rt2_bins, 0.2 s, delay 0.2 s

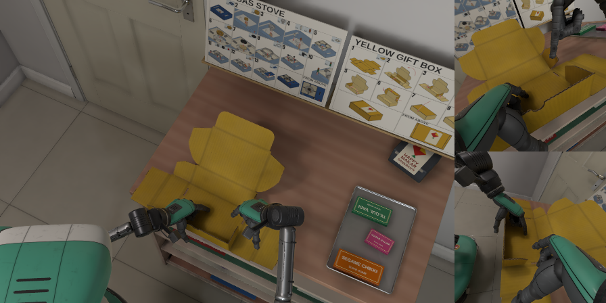R 464 -200 96, -25 5 -97, 49 87 -8, 71, tips 15 -12 123, 15 105 124, 6 44 74, -10 40 66, -22 39 60. L 446 -50 6, 7 -35 -93, -98 14 -13, 65, tips 16 7 123, 15 -103 124, 6 -44 75, -10 -40 66, -22 -39 59. Base. Camera -6 -404 1437, 44 23 -87, 45 -89 -2

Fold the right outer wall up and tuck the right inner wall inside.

0 129 113 127 146 120 104 66 128 128 128 128 128 128 128 128 128 128 128 128 128 128 128 128 128 128 128 128 128 121 128 128 128 128 128 128 128 128 128 128 128 128 128 128 128 128 128 128
